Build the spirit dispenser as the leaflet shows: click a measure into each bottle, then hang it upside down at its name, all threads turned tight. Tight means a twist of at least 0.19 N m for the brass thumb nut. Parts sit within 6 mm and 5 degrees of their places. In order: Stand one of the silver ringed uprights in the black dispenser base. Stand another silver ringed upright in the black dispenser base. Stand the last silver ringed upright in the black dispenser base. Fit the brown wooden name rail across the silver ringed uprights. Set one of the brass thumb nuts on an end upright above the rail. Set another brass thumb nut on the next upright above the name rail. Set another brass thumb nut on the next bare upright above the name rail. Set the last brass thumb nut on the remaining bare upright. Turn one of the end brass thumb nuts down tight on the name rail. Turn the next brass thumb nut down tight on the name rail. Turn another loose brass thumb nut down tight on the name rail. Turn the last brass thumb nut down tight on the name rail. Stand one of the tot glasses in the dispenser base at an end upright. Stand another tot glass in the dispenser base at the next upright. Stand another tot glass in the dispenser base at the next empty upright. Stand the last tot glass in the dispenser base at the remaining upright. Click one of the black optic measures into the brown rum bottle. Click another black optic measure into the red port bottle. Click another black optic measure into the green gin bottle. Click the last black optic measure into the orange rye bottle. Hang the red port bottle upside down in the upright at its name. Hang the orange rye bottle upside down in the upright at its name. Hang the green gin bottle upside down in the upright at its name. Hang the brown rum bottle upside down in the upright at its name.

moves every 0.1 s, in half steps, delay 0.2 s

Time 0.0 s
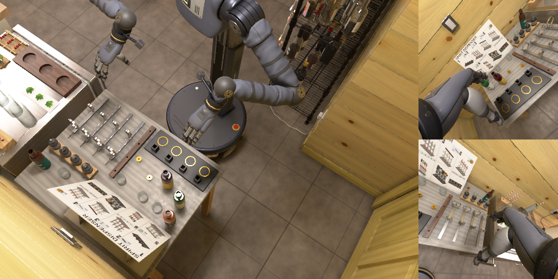C565 R423784459500600500423500436096t515488623i521606624m504606625r487607622l472604602e397750541 L504788396500600500577500564096t515512623i521394624m504394625r487393622l472396602e594773425

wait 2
Ri501500500r500489501l500498501
Ri502500500m501500500r500458494l502476507
Rm502500500r502436467l506446496
Rm502500500r503448447l507438468
Ri501500500r502476456l504462454
Rl502488462
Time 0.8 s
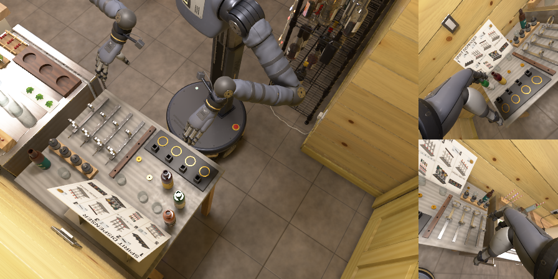C565 R423784459500600500423500436096t515488623i523605624m505606625r488564614l474578609e397750541 L504788396500600500577500564096t515512623i521394624m504394625r487393622l472396602e594773425

Rl500500484
Rr500501495l501500494
Rr500500498l500500498 B499500504
Rr500500498 B497500513
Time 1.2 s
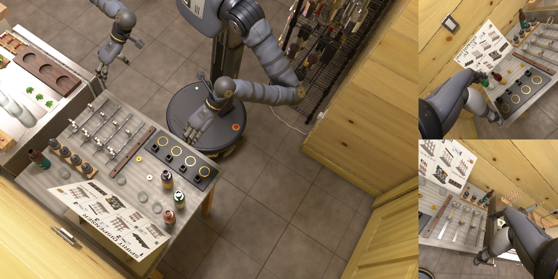C565 R423784459500600500423500436096t515488623i524605624m506606625r490540570l479539562e397750541 L504788396500600500577500564096t515512623i521394624m504394625r487393622l472396602e594773425

Rr500500498 B495500526
R504498500r500500498 L504500500 B492500539
B490500551
L506500501 B488499560
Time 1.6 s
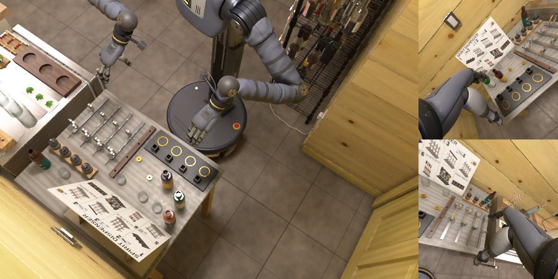C565 R426785456500600500426500433096t515488623i524605624m506606625r490540567l478539560e397750537 L509788396500600500574500567096t515512623i521394624m504394625r487393622l472396602e599773429

B486499566
R502500499 L501498502 B485499570
B485499573
B485499574
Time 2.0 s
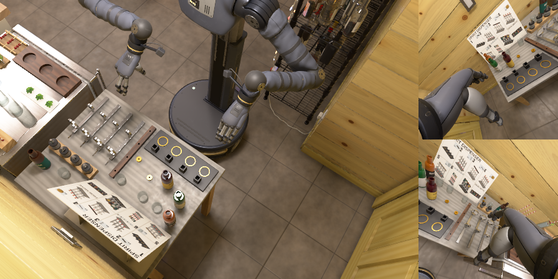C565 R445784443500600500439500421096t515488623i524605624m506606625r490540566l478539560e401750518 L537788399500600500561500579096t515512623i521394624m504394625r487393622l472396602e619773448

B485499572
B486499567
B488499560
R497500502 B490499551
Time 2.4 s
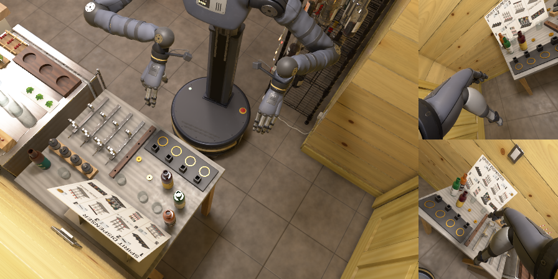C565 R470785432500600500458500409096t515488623i524605624m506606625r490540566l478539560e411750495 L570788410500600500542500591096t515512623i521394624m504394625r487393622l472396602e639773476

B491499541
B494500529
L497500499 B497500516
R496500500 L496500498
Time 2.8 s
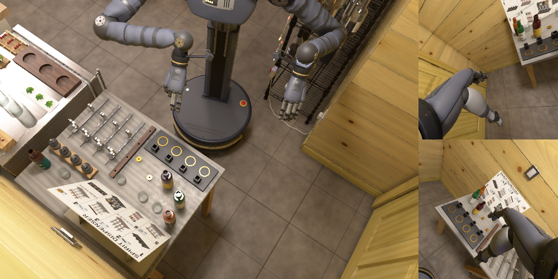C565 R489784428500600500474500403096t515488623i524605624m506606625r490540566l478539560e421750480 L592788423500600500526500597096t515512623i521394624m504394625r487393622l472396602e649773499

L495500496
hold
R500500500
hold
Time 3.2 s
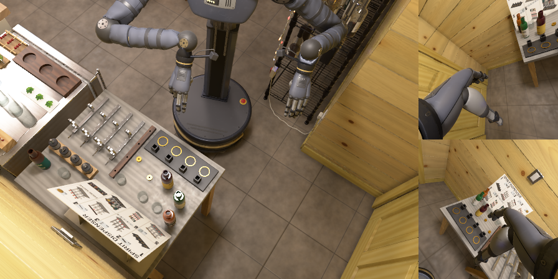C565 R492784428500600500477500403096t515488623i524605624m506606625r490540566l478539560e422750478 L595788425500600500523500597096t515512623i521394624m504394625r487393622l472396602e650773503

hold
hold
hold
R500502500 L500502500
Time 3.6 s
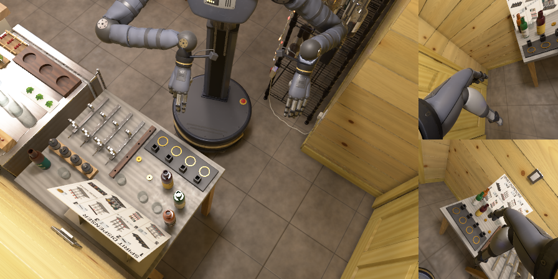C565 R492784428500600500477500403096t515488623i524605624m506606625r490540566l478539560e422750478 L595788425500600500523500597096t515512623i521394624m504394625r487393622l472396602e650773502

R500508500e500510500 L500508500e500510500
R500520500e500522500 L500520500e499522498
R500532500e500532500 L500532500e500534500
R500544500e498540501 L500542500e499540503
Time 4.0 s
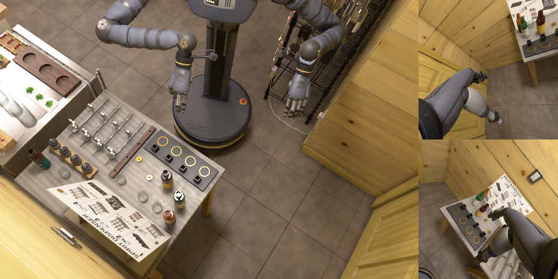C565 R492785428500600500477500403096t515488623i524605624m506606625r490540566l478539560e422751478 L594789425500600500523500597096t515512623i521394624m504394625r487393622l472396602e650774503

R498552501e499546503 L500552500e499544506
R498550501e499546503 L500550500e499544506
R500542500e500542500 L500542500e500540500
R500538500e500540500 L500538500e502540499
